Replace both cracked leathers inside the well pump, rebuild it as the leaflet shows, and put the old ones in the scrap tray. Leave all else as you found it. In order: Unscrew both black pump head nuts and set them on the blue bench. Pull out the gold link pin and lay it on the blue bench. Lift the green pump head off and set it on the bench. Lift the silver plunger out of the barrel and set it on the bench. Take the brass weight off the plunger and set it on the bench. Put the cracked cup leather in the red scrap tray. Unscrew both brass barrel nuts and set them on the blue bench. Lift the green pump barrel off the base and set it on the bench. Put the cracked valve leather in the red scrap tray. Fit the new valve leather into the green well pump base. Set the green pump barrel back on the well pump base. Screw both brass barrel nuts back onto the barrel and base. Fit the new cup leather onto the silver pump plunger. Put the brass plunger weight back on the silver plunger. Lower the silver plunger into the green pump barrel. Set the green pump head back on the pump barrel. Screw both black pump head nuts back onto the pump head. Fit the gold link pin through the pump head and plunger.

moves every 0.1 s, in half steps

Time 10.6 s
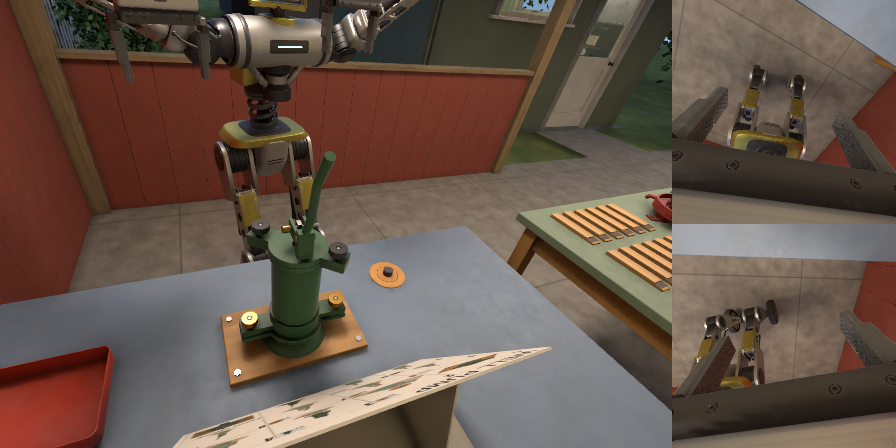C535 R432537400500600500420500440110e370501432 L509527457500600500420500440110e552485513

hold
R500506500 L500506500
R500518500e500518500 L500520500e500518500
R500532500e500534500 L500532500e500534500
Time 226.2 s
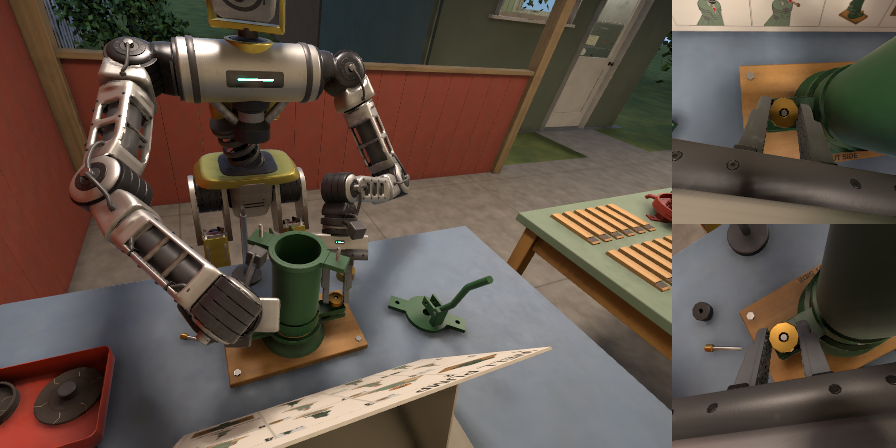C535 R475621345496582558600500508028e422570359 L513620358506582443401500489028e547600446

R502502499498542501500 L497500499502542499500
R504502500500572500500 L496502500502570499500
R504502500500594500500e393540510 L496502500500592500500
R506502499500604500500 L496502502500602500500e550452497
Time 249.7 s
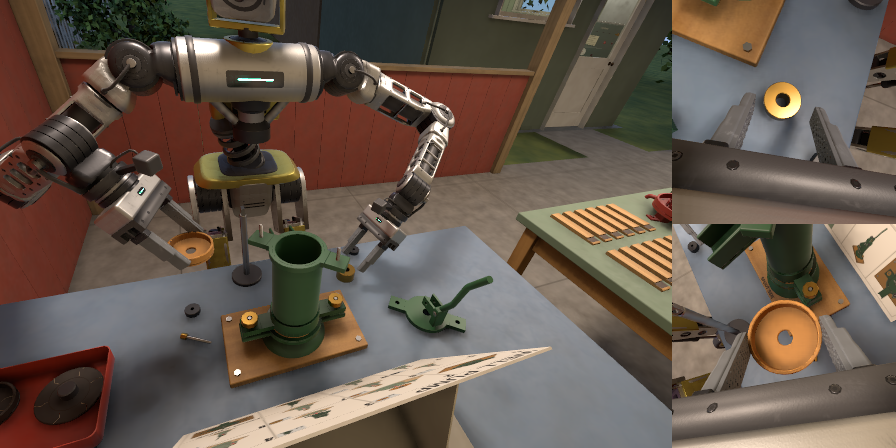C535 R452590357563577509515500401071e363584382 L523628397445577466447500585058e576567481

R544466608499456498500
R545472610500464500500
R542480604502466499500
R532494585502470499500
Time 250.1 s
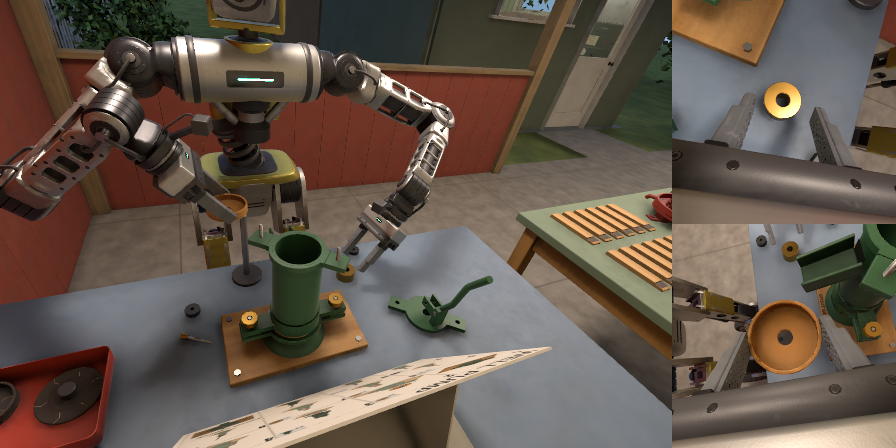C535 R461584380558577527543500410071e373586376 L523628397445577466447500585058e576567481

R521506559500476500500
R512518532500486500500
R506524512
R502518504
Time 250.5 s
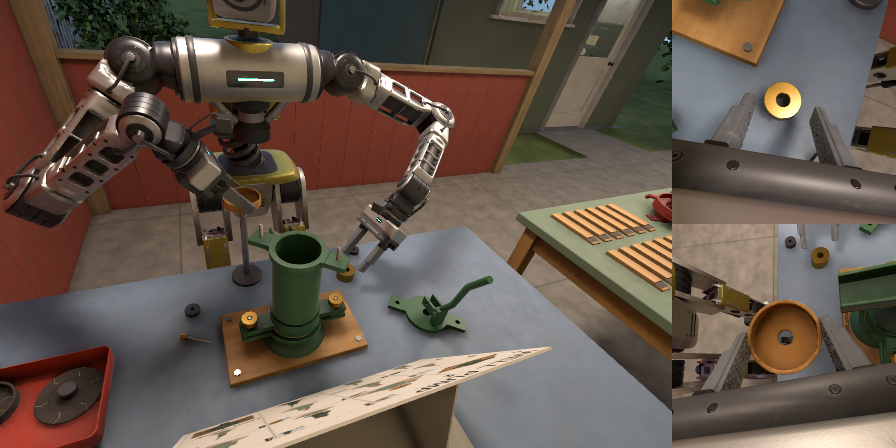C535 R464587388554577534553500415071e377588376 L523628397445577466447500585058e576567481

hold
hold
hold
R499502498
R499506498
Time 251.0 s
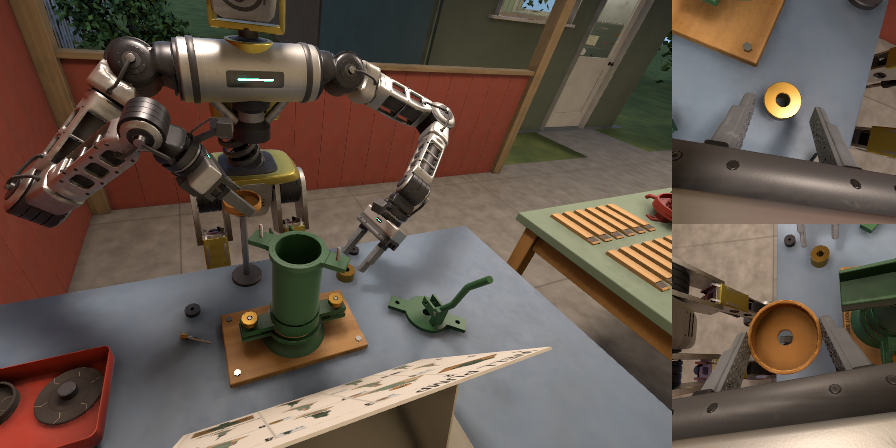C535 R464588388554577534553500415071e377589376 L523628397445577466447500585058e576567481

R500510500
R500512500
R500512500
R500512500
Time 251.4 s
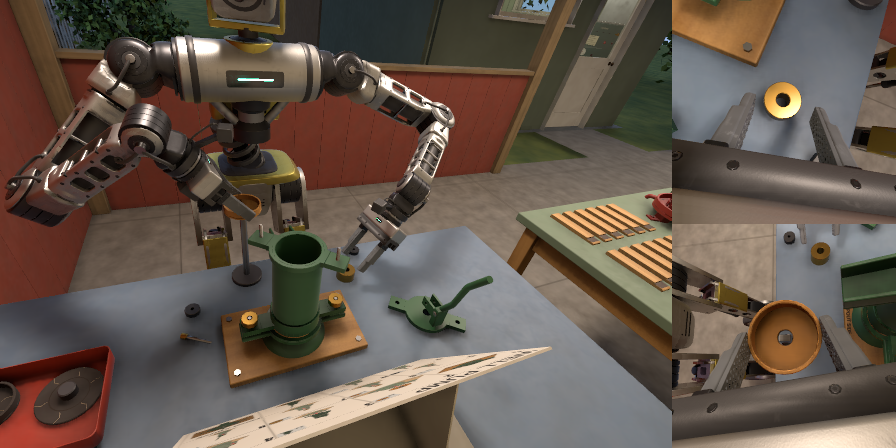C535 R464591388554577534553500415071e375589377 L523628397445577466447500585058e576567481

R500512500
R500510500
R500510500
R499512498
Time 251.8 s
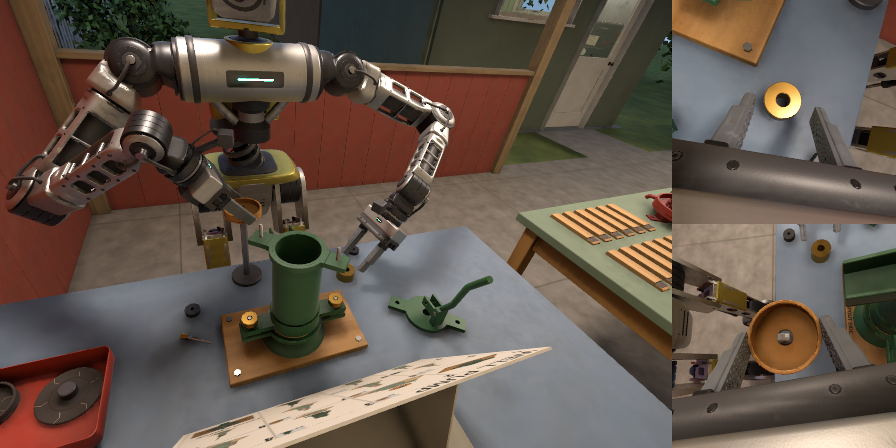C535 R464593388555577534553500415071e375590379 L523628397445577466447500585058e576567481

R499512498e498510510
R500512500
R501508502
hold
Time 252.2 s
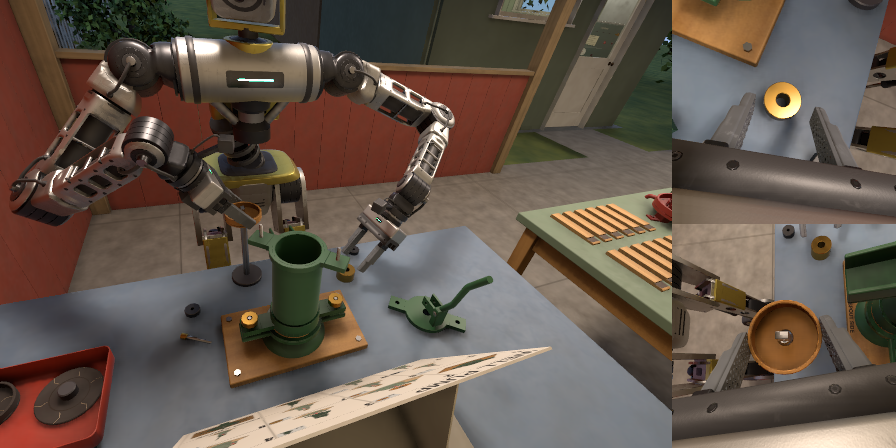C535 R464595388555577534553500415071e374592380 L523628397445577466447500585058e576567481

hold
R500510500
R500524500
R500548500
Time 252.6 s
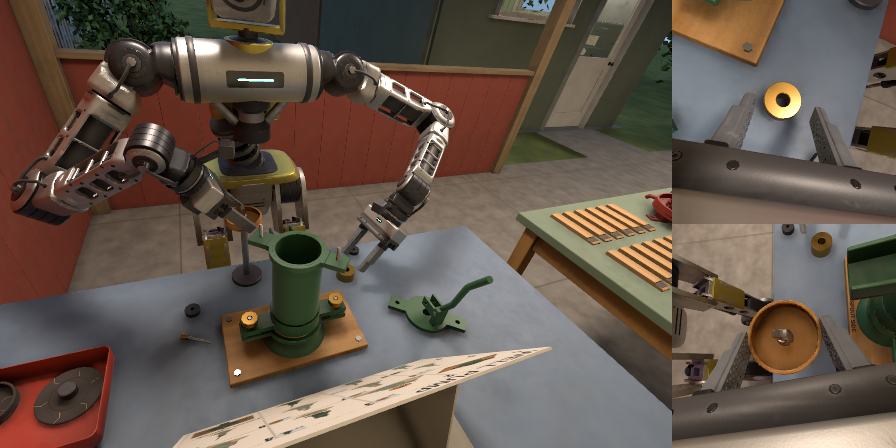C535 R464599388555577534553500415071e373592382 L523628397445577466447500585058e576567481

R500568500
R499584498
R499592498
R500596500
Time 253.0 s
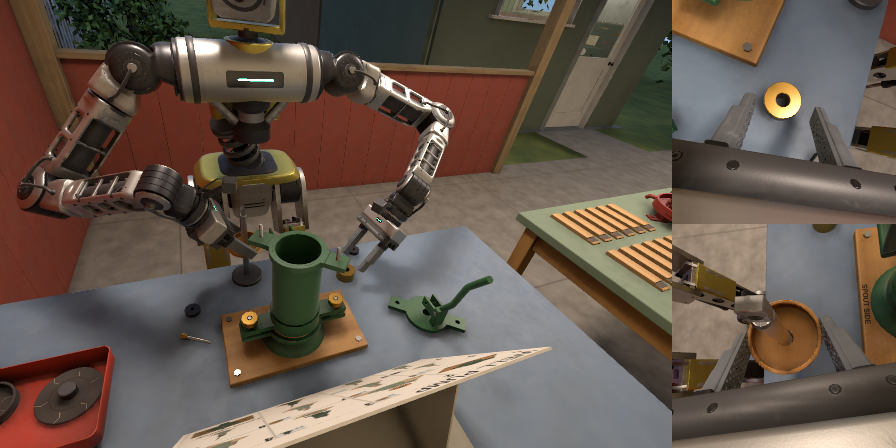C535 R464617388555577534553500415071e369595390 L523628397445577466447500585058e576567481

R498594501
R498578501
R500560500
R500540500
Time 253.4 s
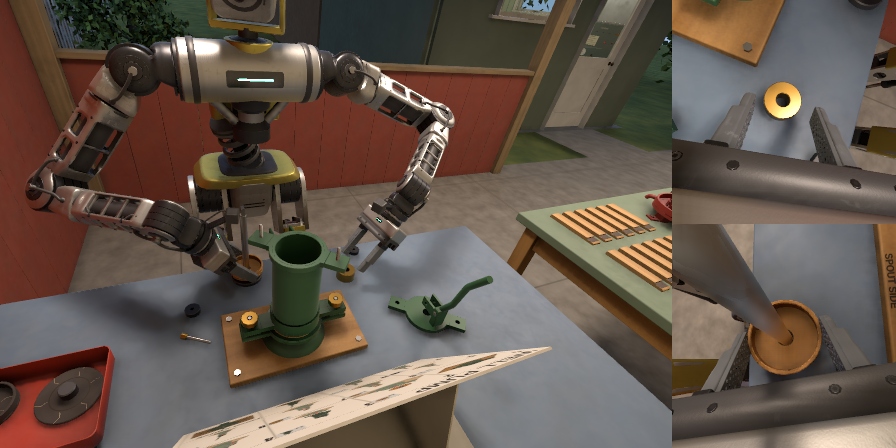C535 R464633388555577534553500415071e367598395 L523628397445577466447500585058e576567481

R500524500e503508514
R500510500
hold
hold
L495506498
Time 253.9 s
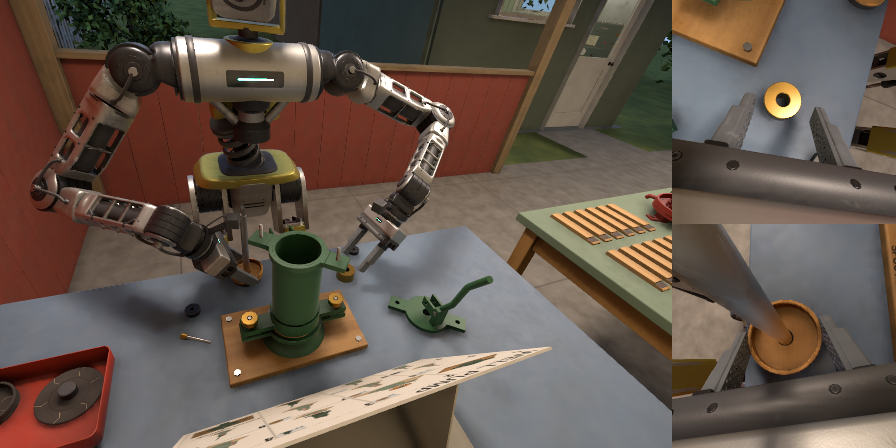C535 R464635388554577534553500415071e368599397 L523628397445577466447500585058e576567481

R500500500 L491512496
L487520491
L485524488
L486522489
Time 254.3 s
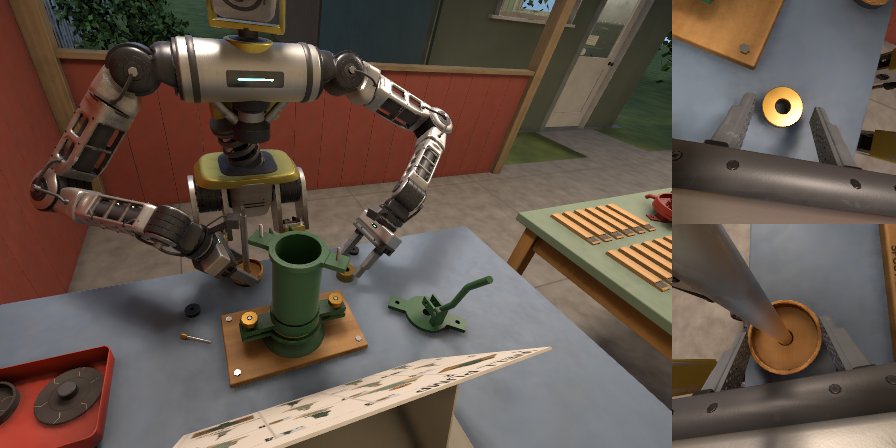C535 R464635388554577534553500415071e368599397 L520632395445577466447500585058e575571479

L490516494
L494508496
hold
hold
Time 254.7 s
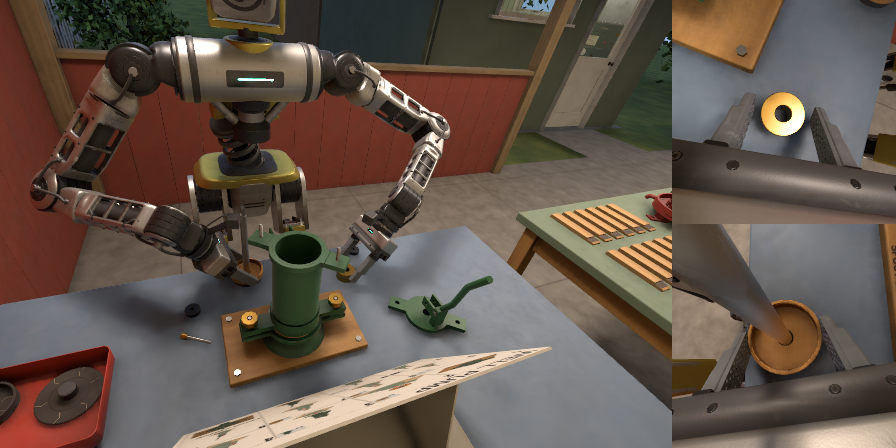C535 R464635388555577534553500415071e368599397 L519634394445577466447500585058e574573477

L500498500500500500460
L500498500500500500460
L500500500500500500460
L500500500500500500490
L500500500500500500490
L500500500500500500490
hold
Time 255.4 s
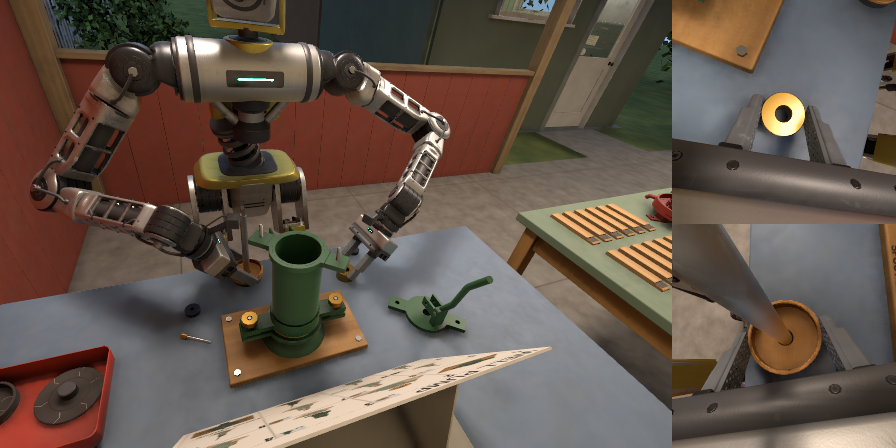C535 R464635388554577534553500415071e368599397 L519634394445577466447500585043e574573477

hold
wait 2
R500500500500500500514 L500488500
L498472501
R494494496 L486446498
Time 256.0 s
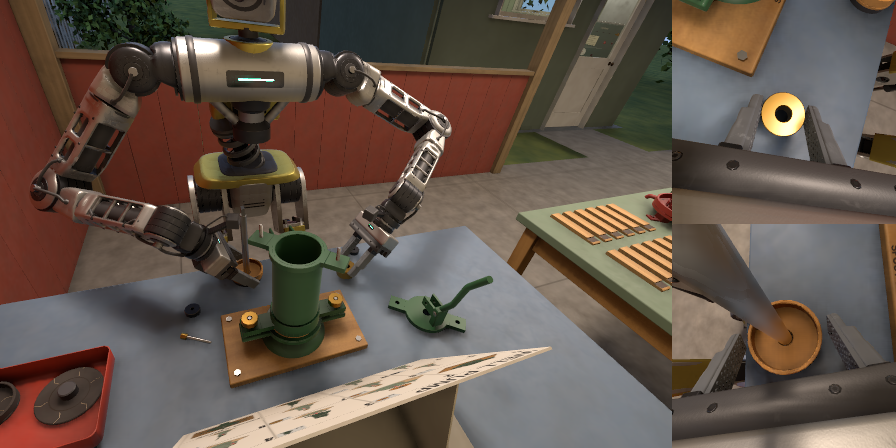C535 R464635388554577534553500415085e368599397 L519630394446577466447500585043e575572478

R487484493 L468426498
R475470486 L445410497500504500500
R463462481 L431404497
R452464477 L424402496500504500500
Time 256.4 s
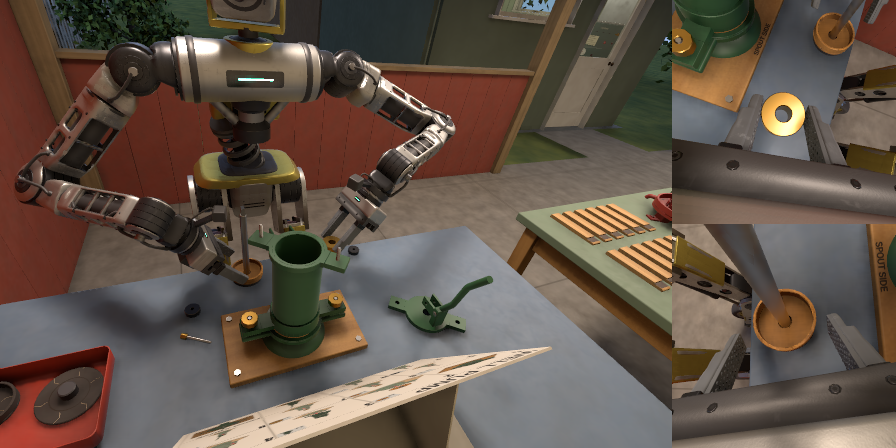C535 R458628385555577533553500415085e363595396 L507611393445577467449500586043e576570474

R449472479 L422402497498504501500
R460482482 L419402496499504503500
R475490490 L416406494501504502500
R489496497 L410416490501506502500
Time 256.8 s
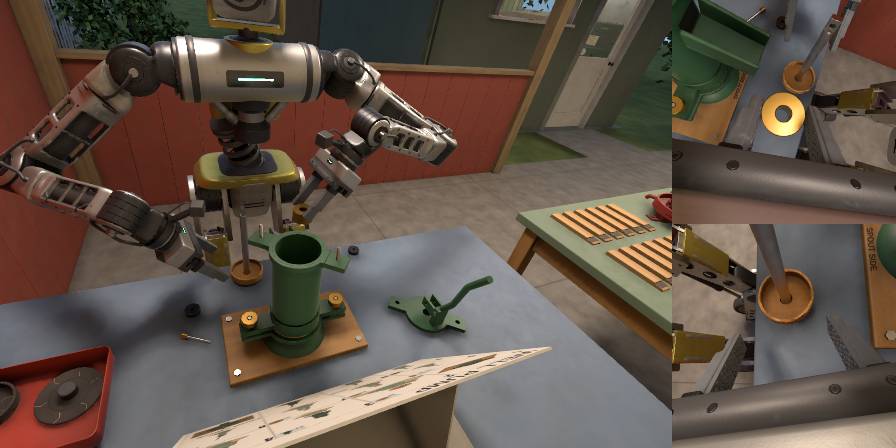C535 R450624382554577534553500415085e356588395 L489591392444577469451500587043e573574456

L403426486500506500500
R500500500 L399442482
L400460479498502501500
L417484482499502503500
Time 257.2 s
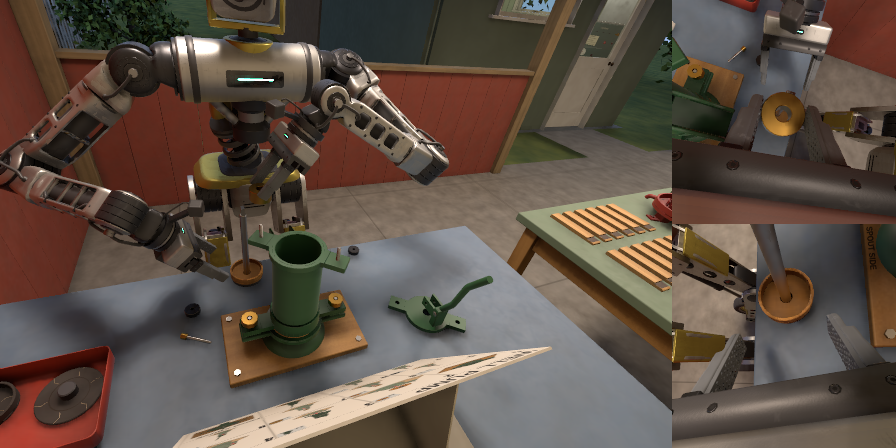C535 R450624381554577534553500415085e356588395 L468581388443577470454501589043e560575428

L439502486
L467516492501502502500
L487522496
L497516499
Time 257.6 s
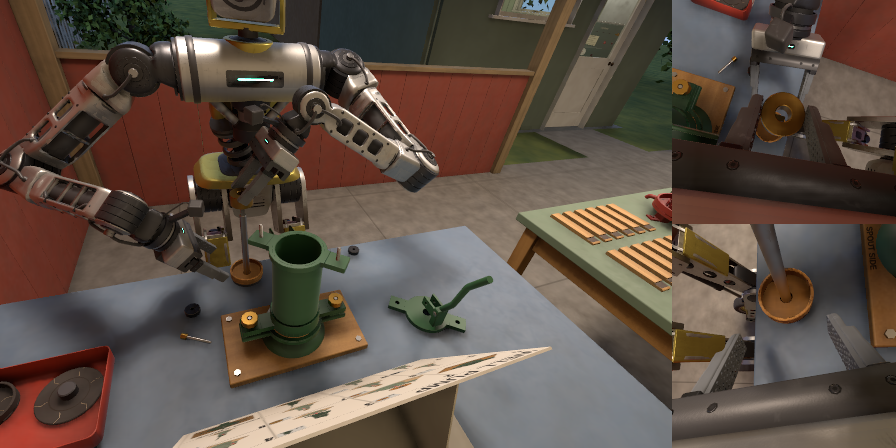C535 R450624381554577534553500415085e356588395 L461584387443577471455500589043e553577422

hold
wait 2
L502502499
L502506499
L501510502
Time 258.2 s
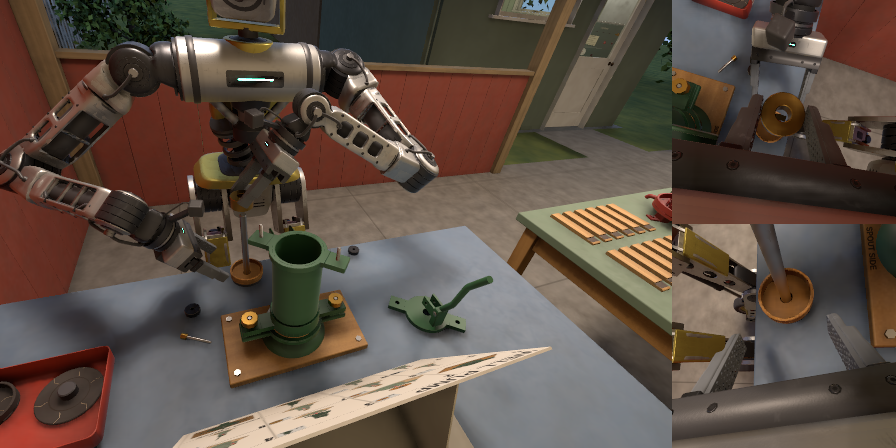C535 R450624381555577534553500415085e356588395 L462585387442577471455500589043e554577423

L501510502
L501510502
L500510500
L500510500
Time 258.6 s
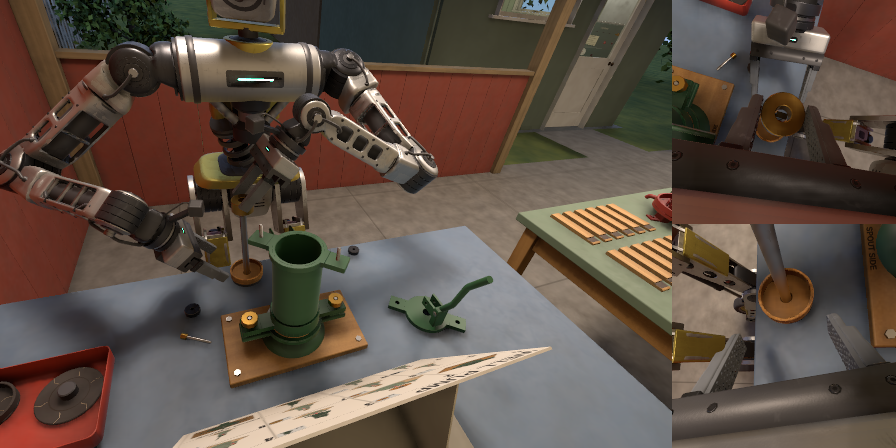C535 R450624382554577534553500415085e356588395 L462588387442577471455500589043e554579424

L500510500
L500510500
L500512500
L500512500
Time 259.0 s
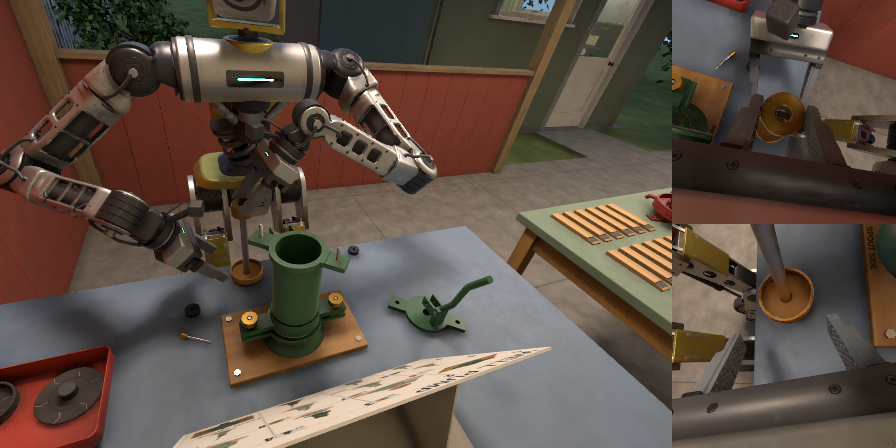C535 R450624382554577534553500415085e356588395 L462590387442577471455500589043e554580425

L500510500
L500508500
hold
hold
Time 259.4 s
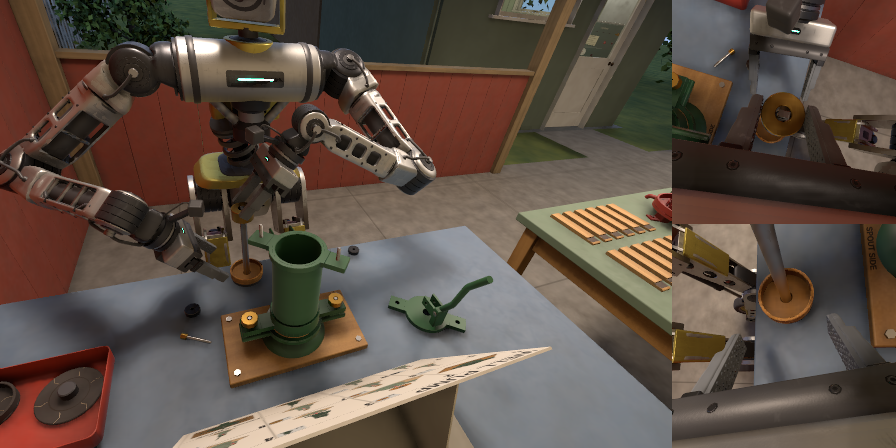C535 R450624381554577534553500415085e356588395 L462592387442577471455500589043e554581426

hold
L501508502
L500522500
L500546500
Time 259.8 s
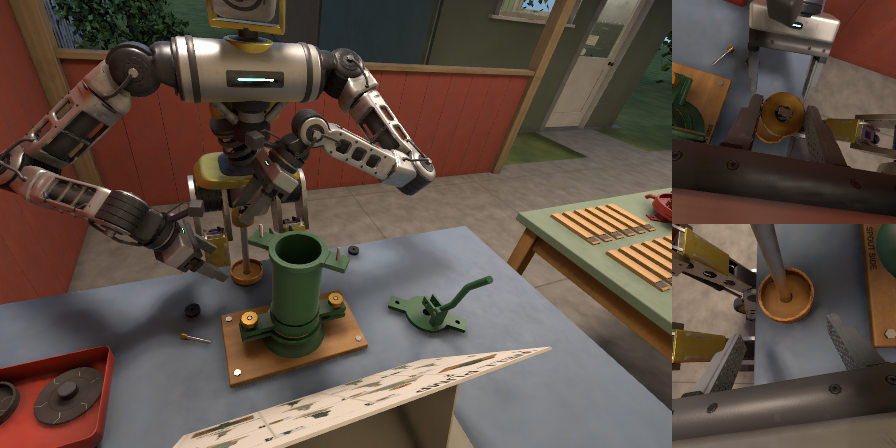C535 R450624382554577534553500415085e356588395 L462596387442577471455500589043e554582428

L500564500
L501582502
L503590501
L501592502
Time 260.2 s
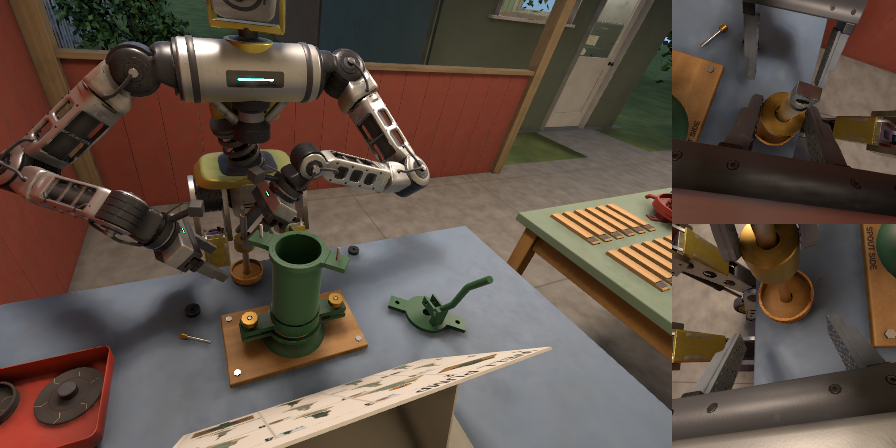C535 R450624381554577534553500415085e356588395 L462614387442576471455500589043e554589436

L500588500
L500574500
L501558502
L501538502
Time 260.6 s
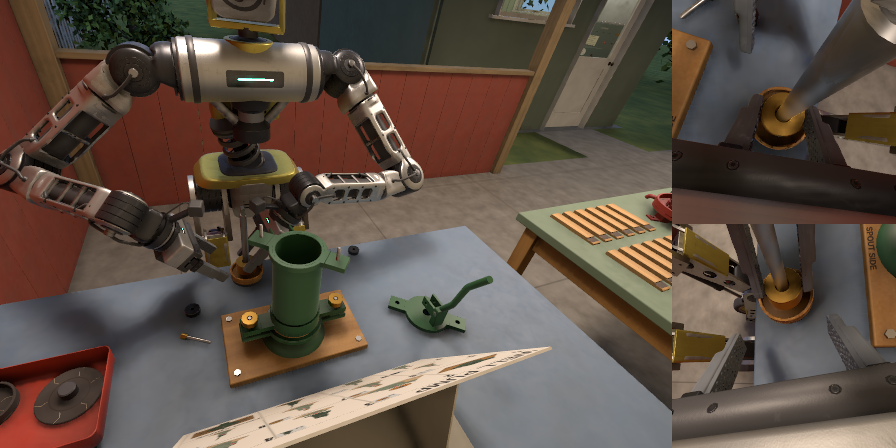C535 R450624381554577534553500415085e356588395 L462628387442577471455500589043e553593442

L501522502
L502508499
hold
hold
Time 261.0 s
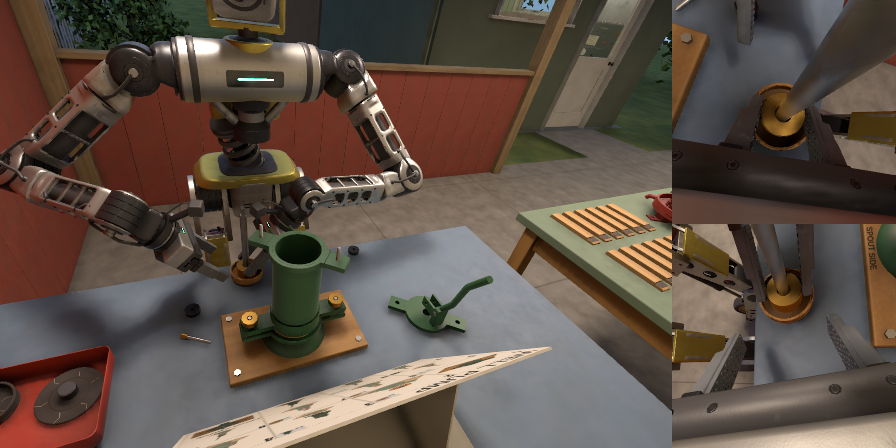C535 R450624382554577534553500415085e356588395 L462631387442576471455500589043e553594443

R500486500497502504460 L500500500499500498514
R502468499496504509460 L501498502
R504440498489506519460 L507490505500500500500
R505414502486508530481 L518480509
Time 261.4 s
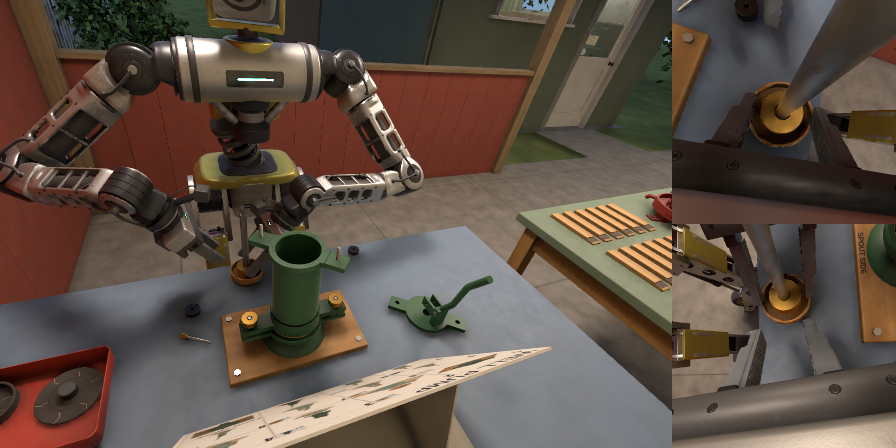C535 R451615381548584528550500413030e357587391 L463629388443577471455500589057e554594443

R508396503482510536500 L531472516500498500500
R508392503481512541500 L540470520502494499489
R513398504480512540500e619462385 L561476523504482495500
R520412508482510531500e610428394 L582484521508466494500
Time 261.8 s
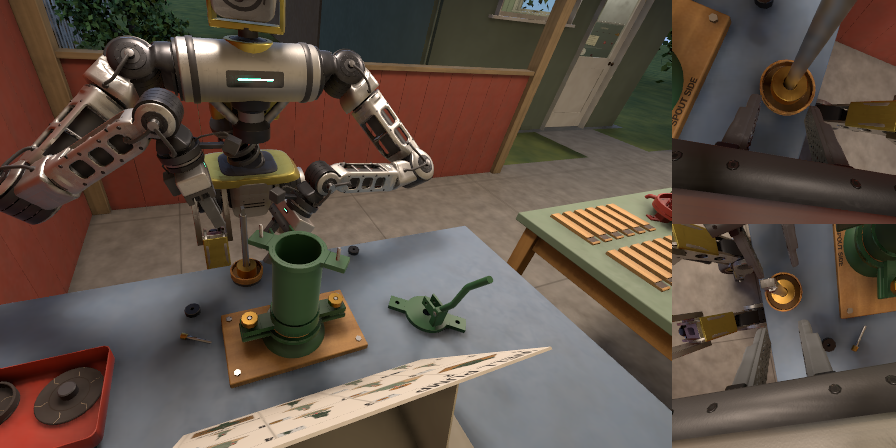C535 R453593382524596511542500409030e377582370 L474624392447578467446500584046e560589449

R531444516489508526500e597420417 L605490521509456491500
R540476522491508522500e589430441 L624490518510450488500
R542494521493506517500e578446463 L634488508510448488500
R534498519495504512500e557456475 L635488496511450490500
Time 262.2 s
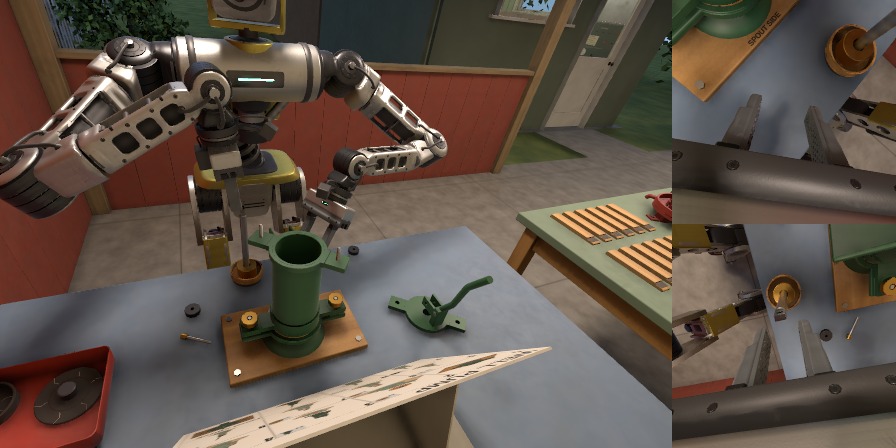C535 R461588386510599503537500407030e396567357 L500621395468584457419499559046e571580464

R519500511e533474490 L633490484514446493500
R508500503501500502500e509490495 L634492472518438495500
L629492459519438497500
L624492448519440497500
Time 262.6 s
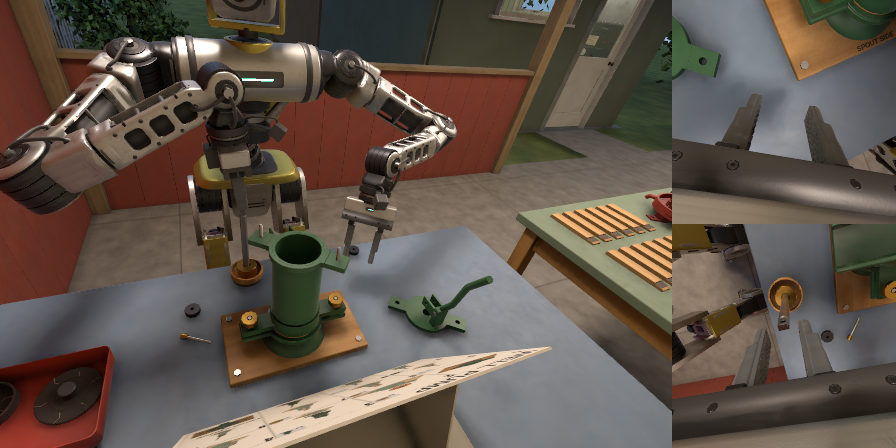C535 R463588387508600503537500407030e401564355 L528619388489591459402497519046e576571470

L620490441517444498500
L618490440517446498500
L610492444515450499500e498496452
L600494449515454499500
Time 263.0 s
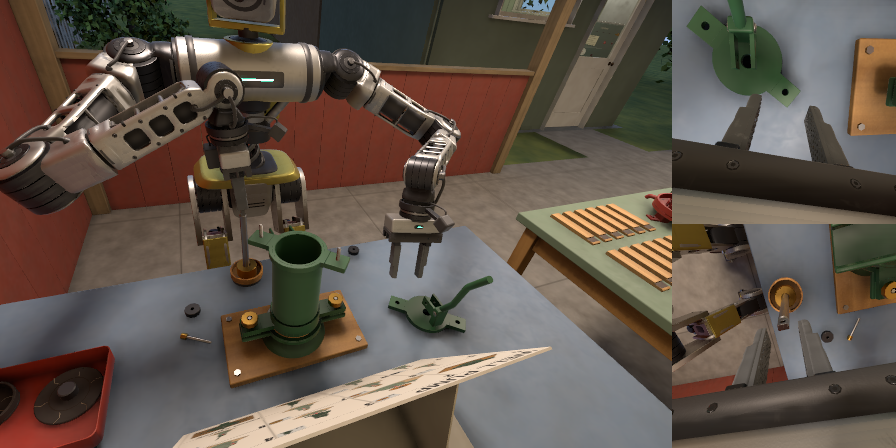C535 R463588387508600503537500407030e400564355 L553618376504595469402497480046e576570461

L580498459513462498500
L556504469508472498500
L536514477504484498500
L521522485
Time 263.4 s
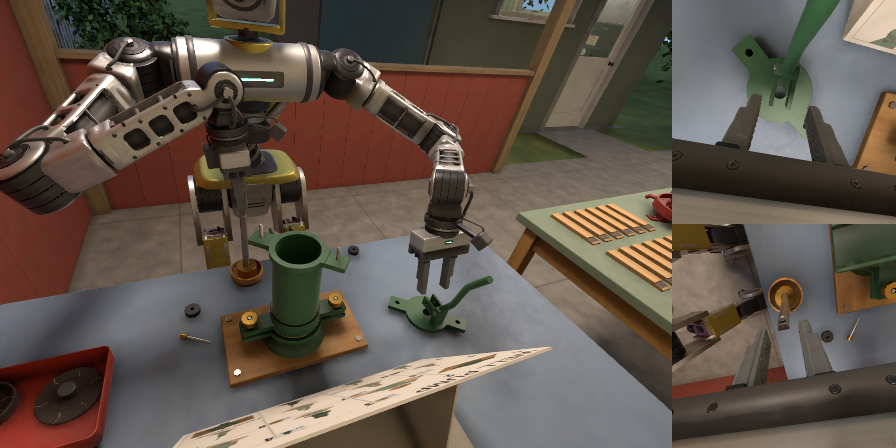C535 R463588387508600503537500407030e400564355 L564619369509597476407499463046e574571453

L508520494
L501510497
hold
L500500500
hold
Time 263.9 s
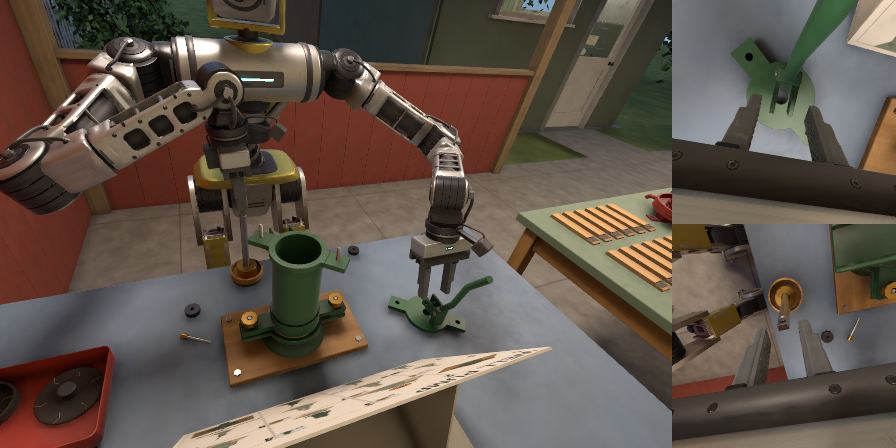C535 R463588387508600503537500407030e400564355 L564621369509597476407500463046e573572453

R500510500e496496500
R501524502e488492499
R503530501500498500500e485484497
R503530501e485484497
